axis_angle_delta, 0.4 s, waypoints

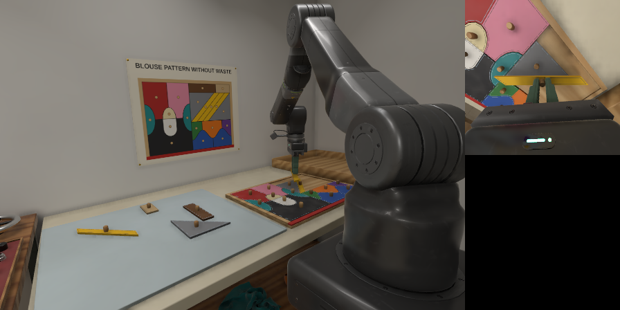R 576 -342 875, 0 1 -100, 79 -61 -1, 12. Base. Camera -90 387 1128, 83 -53 -18, -55 -84 -4

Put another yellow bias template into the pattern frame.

position: -1.3 -4.7 -2.0; rotation: -0.97 0.22 -0.06 0.3; gripper: 0.0
base: 0.0 0.0 0.0
